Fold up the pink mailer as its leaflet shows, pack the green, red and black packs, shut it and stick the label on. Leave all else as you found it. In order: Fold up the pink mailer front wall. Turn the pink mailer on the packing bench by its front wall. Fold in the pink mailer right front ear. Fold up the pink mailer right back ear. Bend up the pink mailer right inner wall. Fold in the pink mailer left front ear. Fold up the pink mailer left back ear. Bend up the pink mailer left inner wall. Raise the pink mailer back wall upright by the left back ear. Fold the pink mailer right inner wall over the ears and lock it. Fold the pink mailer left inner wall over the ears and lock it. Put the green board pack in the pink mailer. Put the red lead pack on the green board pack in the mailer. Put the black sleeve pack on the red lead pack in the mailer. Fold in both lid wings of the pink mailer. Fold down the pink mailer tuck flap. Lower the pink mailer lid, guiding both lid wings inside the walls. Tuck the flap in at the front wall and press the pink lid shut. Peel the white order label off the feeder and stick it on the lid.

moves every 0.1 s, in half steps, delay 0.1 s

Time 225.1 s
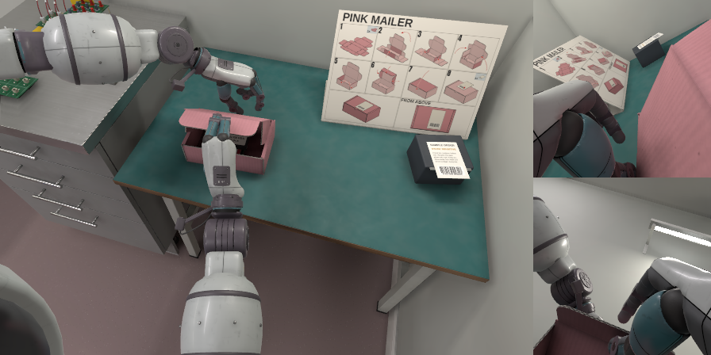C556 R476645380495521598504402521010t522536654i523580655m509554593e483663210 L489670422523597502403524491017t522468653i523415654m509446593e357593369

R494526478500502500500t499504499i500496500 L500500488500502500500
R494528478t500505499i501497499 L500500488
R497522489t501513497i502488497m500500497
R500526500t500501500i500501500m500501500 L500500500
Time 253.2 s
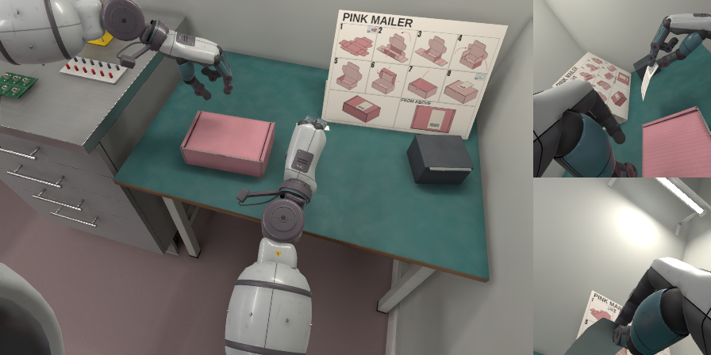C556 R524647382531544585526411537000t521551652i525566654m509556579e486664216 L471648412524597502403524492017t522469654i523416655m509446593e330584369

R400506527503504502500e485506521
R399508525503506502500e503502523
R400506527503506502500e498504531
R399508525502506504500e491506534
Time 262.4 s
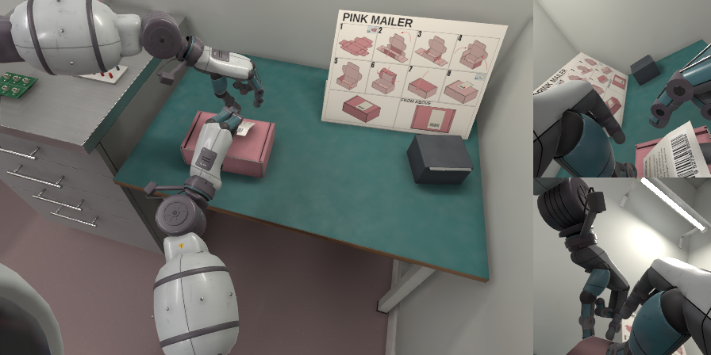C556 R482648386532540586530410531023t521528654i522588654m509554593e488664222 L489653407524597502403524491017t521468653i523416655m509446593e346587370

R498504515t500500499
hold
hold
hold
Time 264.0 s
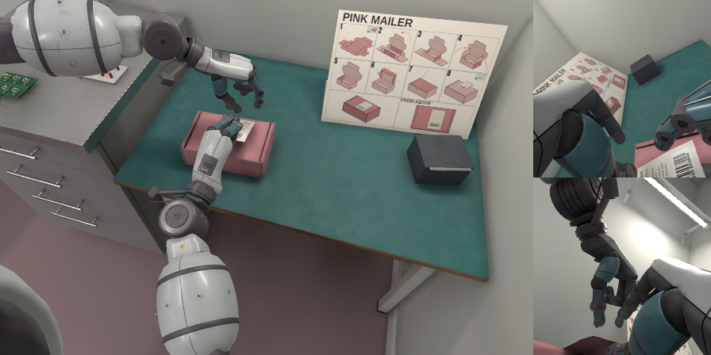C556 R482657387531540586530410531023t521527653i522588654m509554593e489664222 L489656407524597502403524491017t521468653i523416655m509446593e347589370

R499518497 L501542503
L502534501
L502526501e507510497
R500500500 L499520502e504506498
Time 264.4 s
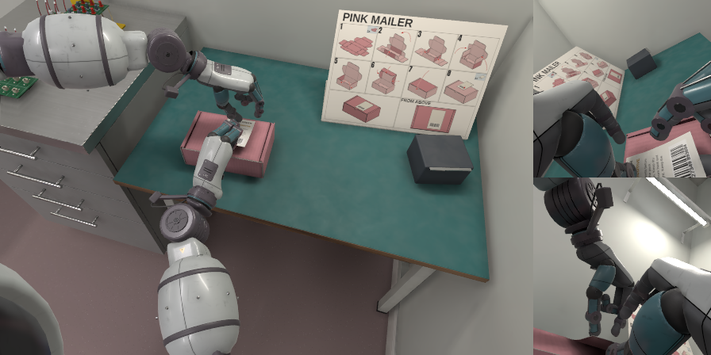C556 R481660386531540586530410531023t521528654i522588654m509554593e489664221 L490664408524597502403524491017t521468653i523416655m509446593e348593368

Rt500500499 L498522499e502510497
L499520495e500510496
L499518490e498508496
L498518485e495508497
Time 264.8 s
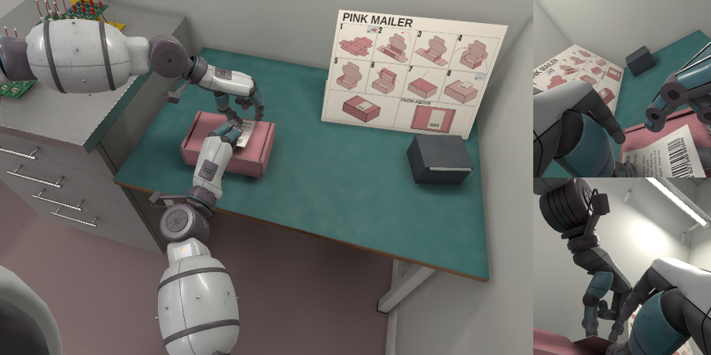C556 R481660386531540586530410531023t521527653i522588654m509554593e489664221 L489666408524597503403524491015t521467653i523416655m509446593e349594368

Rt501501500 L498518480t501503501e490508497
L497516477e488506497
L497516475t505507502e488506497
L495514474t507509502
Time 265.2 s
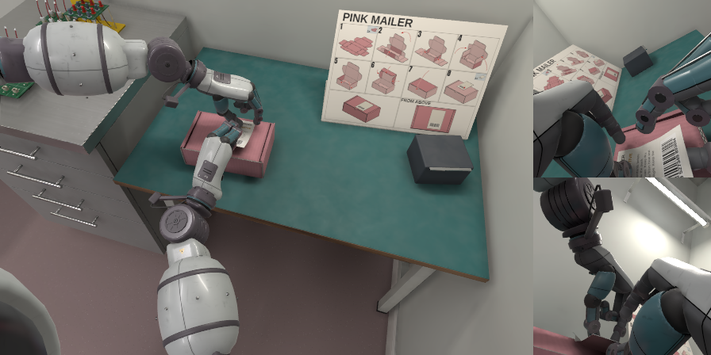C556 R481660386531540586530410531022t522528653i522588654m509554593e489664221 L489667404524597503403524491011t517462652i523416655m509446593e347594368

L494514475t507510503
L496514484t509512503
Lt511514503
Rt499499500 Lt511515503
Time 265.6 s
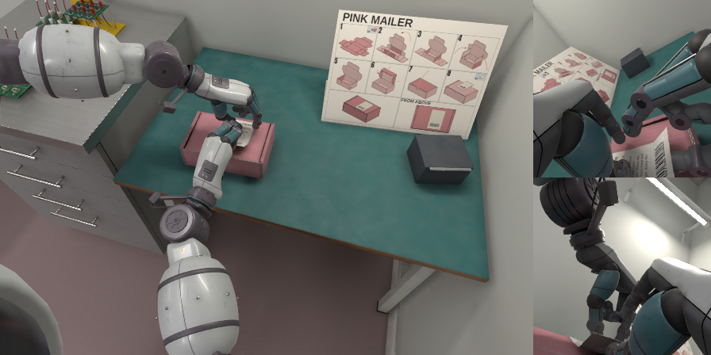C556 R481660386531540586530410531022t522529653i522588654m509554593e489664221 L488667401524597503403524492011t518462652i523416655m509446593e345594368

Lt511515503
Rt499499500 L499516495t510516503
hold
R501498503t499499500 Lt509517503
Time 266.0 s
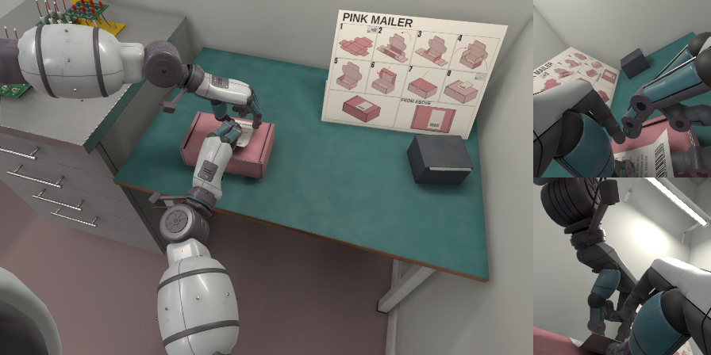C556 R481660386531540586530410531022t522528653i522588654m509554593e489664221 L488667401524597503403524492013t522465652i523416655m509446593e345593368

R502498504
Lt507516502
Lt505516502
hold
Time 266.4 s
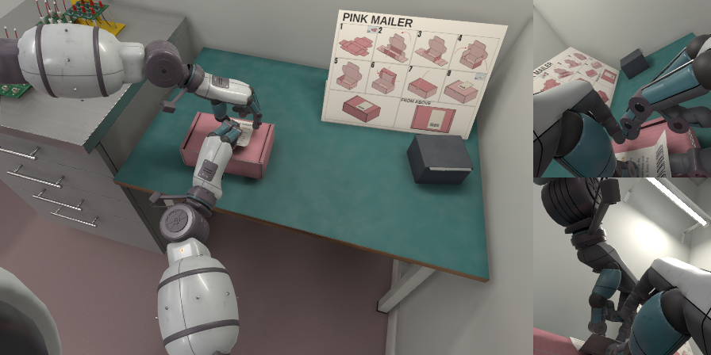C556 R481660386531540586530410531023t521527653i522588654m509554593e489664221 L488666401524597503403524491016t525467653i523416655m509446593e345593368

Lt503515502
R500500500 Lt502515502
R500500496t499500500 Lt501515502
R498500492
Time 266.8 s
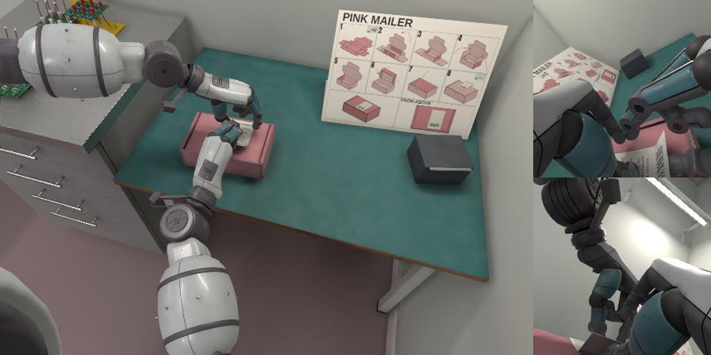C556 R481660386531540586530410531024t521527653i522588654m509554593e489664221 L488666401524597502403524491017t525469654i523416655m509446593e345593368

R497500489t499501500 Lt500514501
R497500489 L495520497t499514501
R497498486t499502500 Lt498514501
R497498486
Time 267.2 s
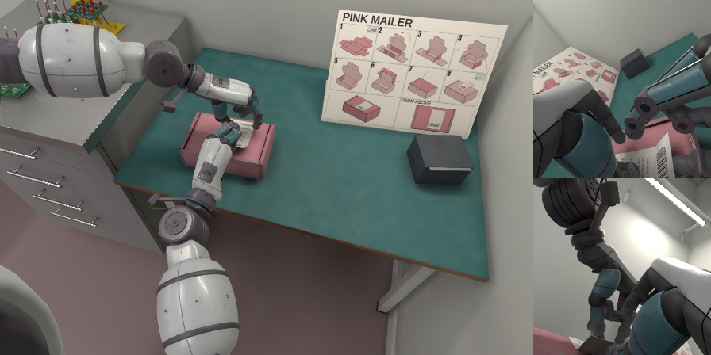C556 R481660385531540586530410531025t522526654i522588654m509554593e489664220 L488666401524597502403524491017t524469653i523416655m509446593e345593368

R496498484t499504499 Lt497514501
R497500486t500502499
R498502492 Lt497513501
R499502495
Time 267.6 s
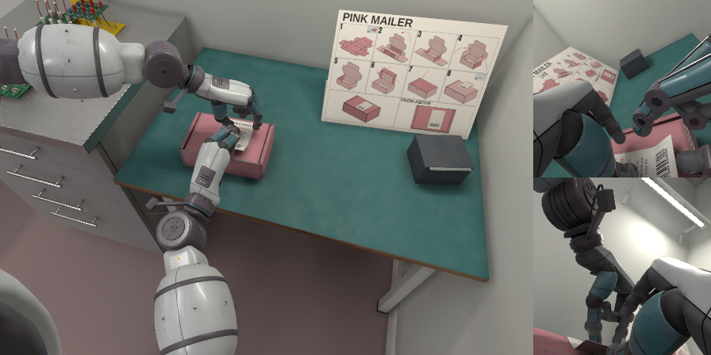C556 R480659381531540586530410531022t521529653i522588654m509554593e489663217 L488666400524597502403524491017t523469653i523416655m509446593e345593368

R500502493t500499500
R499500495 Lt497513502
hold
Lt496513502
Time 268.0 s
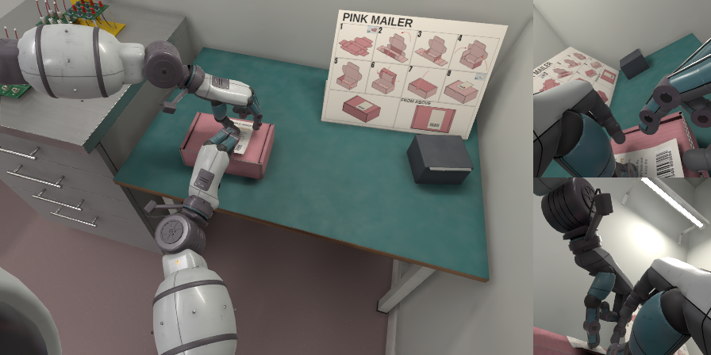C556 R480659380531540586530410531023t521528653i522588654m509554593e489663216 L488666400524597502403524491017t523469653i523416655m509446593e345593368

hold
Lt496512501
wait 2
R501504503 Lt495512501
hold
R501504503
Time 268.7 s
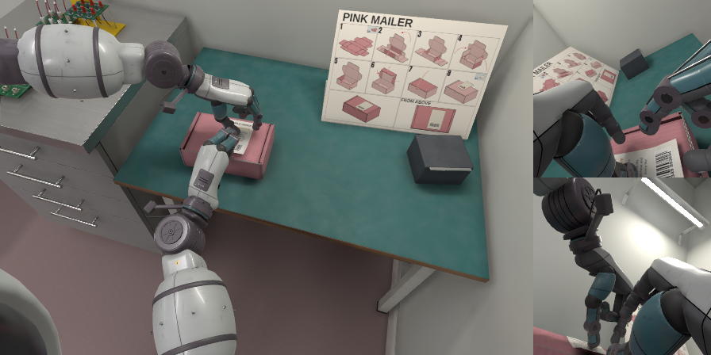C556 R480660380531540586530410531023t521528653i522588654m509554593e489663216 L488666400524597502403524491017t522469653i523416655m509446593e345593368

hold
hold
R497498477 Lt495512501
R498490452
R511478439e526480441 L493518496
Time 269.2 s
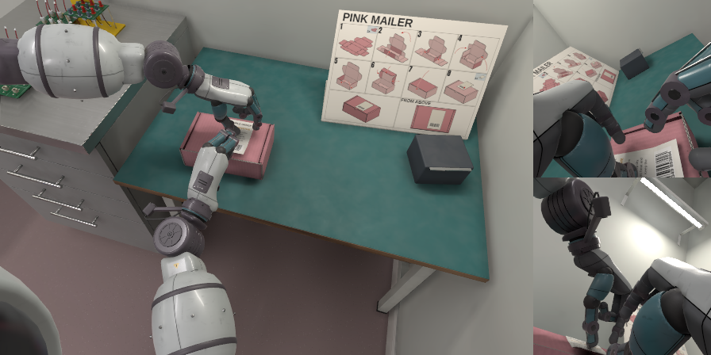C556 R479659375531540586530410531023t521528653i522588654m509554593e490662211 L488666400524597502403524491017t522468653i523416655m509446593e345593368

R529466440e536476440 L493516489t494512501
R539460442 L490514485501502498500
R540460440 L491512480
R542456441500500500500 L490512473t501513502
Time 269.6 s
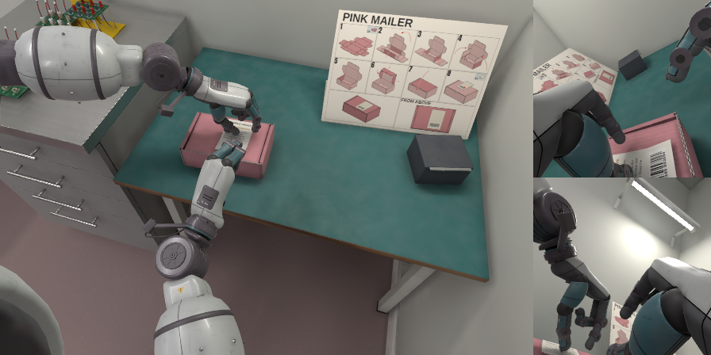C556 R487650362531541586530410532023t521528653i522588654m509554593e497656198 L487666397524597502403524492017t515468653i523416655m509446593e343593368

R538460444 L490512466t503512502
R524474463 L489514463t506510502
R510492487 L489514463t507509502
L489514463t509507501e483506494
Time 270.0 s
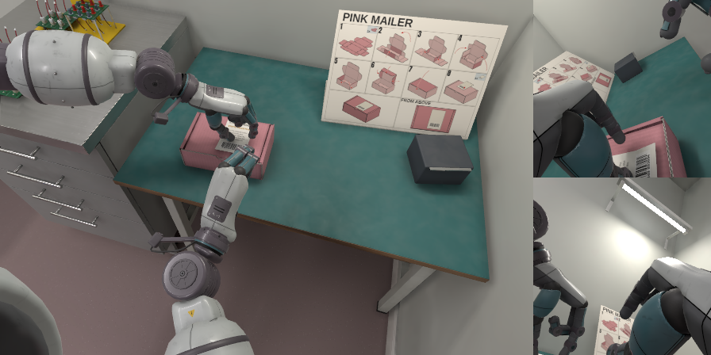C556 R492644354531541586530410532023t521528653i522588654m509554593e502651190 L486666391524597503403524492021t514473654i523416655m509446593e340594367

L490514466t510506501
L496514491t511505501
L506514517t511504501
L510514534t510504501
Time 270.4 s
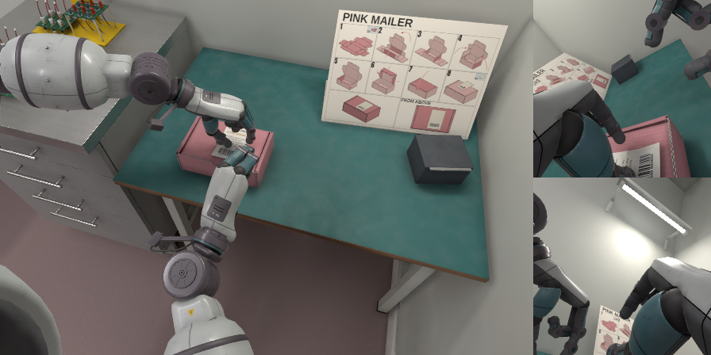C556 R492645354531540586530410532023t521528653i522588654m509554593e502651190 L485666389524597503403524492023t522474654i523416655m509446593e339593367

L510514541t506501500
L511514544t500497500
L512514547t498497500
L509514547t496497500e522504502
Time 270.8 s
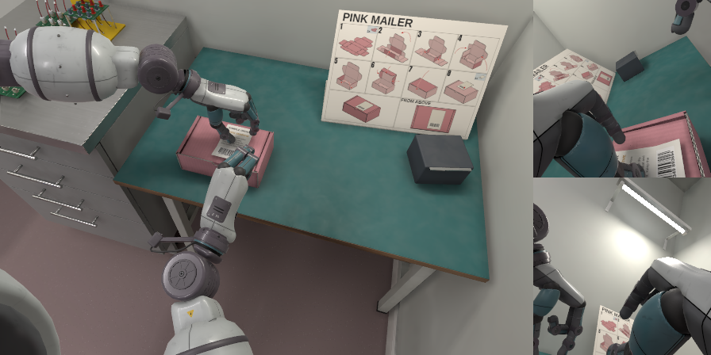C556 R492645354531540586530410531023t521528653i522588654m509554593e502651190 L487666397523597502403524492020t531472654i523416655m509446593e344593368

L509512547t494498500
L509512547t492499500
L509512543t491500500
L506510529t489501500
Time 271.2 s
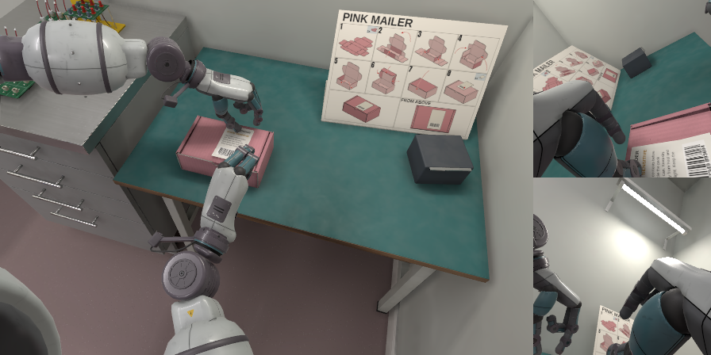C556 R492645354531540586530410531023t521528653i522588654m509554593e502651190 L489666406524597502403524492015t528467653i523416655m509446593e348593368

Lt489502500
L500512504t490503500
Lt492505501
hold
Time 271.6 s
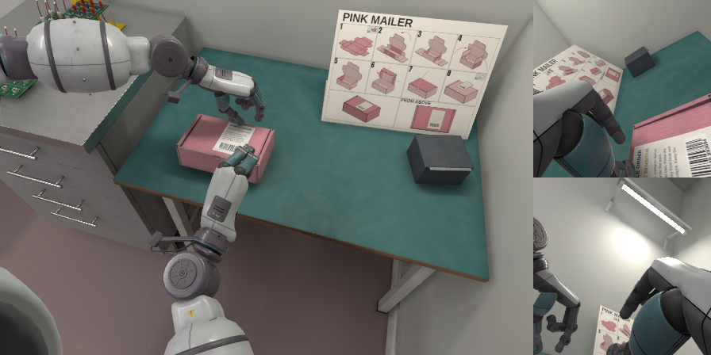C556 R492645354531540586530410531023t521528653i522588654m509554593e502651190 L490666408524597502403524492012t519464652i523416655m509446593e349594368

Lt496507501
Lt498509501
Lt499510501
Lt499510502
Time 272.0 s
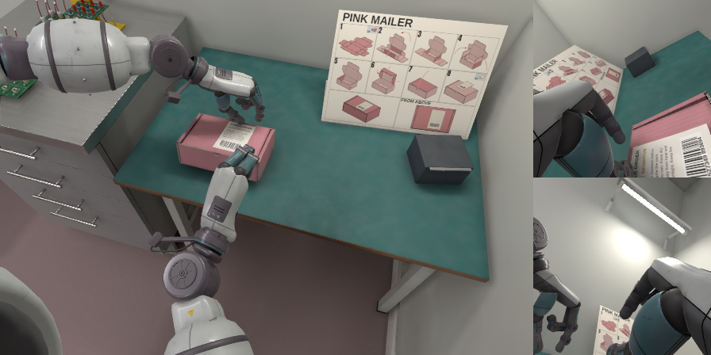C556 R492645354531540586530410532023t521528653i522588654m509554593e502651190 L490666408524597502403524492012t519464652i523416655m509446593e349594368

L496512500t499511502
L494512494t499511502
L494512494t498511502
L494510494
